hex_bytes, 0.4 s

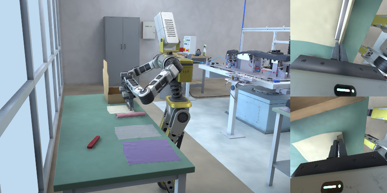R -132 539 1970, 10 99 -8, 96 -8 26, 6. L -93 539 1817, 10 99 13, 96 -13 26, 2. Base. Camera 580, 0 25 97, 100 -2 0

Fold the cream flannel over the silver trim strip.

81B7248657AD7F8804F477F472685A7777FE7F7F9C800800800
